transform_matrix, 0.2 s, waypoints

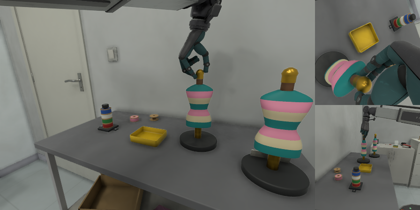R 670 -221 1072, 30 -35 -88, -25 87 -43, 26, tips 15 23 122, 24 64 123, 6 64 123, -9 31 79, -18 32 70. Base. Camera 140 -317 1094, 87 43 -25, 43 -90 -4
matrix: -0.920 -0.247 0.304 0.670 -0.350 0.867 -0.354 -0.221 -0.176 -0.433 -0.884 1.072; gripper: 0.026; thumb: 0.015 0.023 0.122; index: 0.024 0.064 0.123; middle: 0.006 0.064 0.123; ring: -0.009 0.031 0.079; little: -0.018 0.032 0.070
base: 0.000 0.000 0.000

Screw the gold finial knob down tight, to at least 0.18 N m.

matrix: -0.974 0.202 0.100 0.673 0.135 0.878 -0.459 -0.222 -0.181 -0.434 -0.883 1.072; gripper: 0.009; thumb: 0.016 0.035 0.119; index: 0.023 0.058 0.121; middle: 0.006 0.059 0.121; ring: -0.009 0.031 0.076; little: -0.017 0.032 0.068
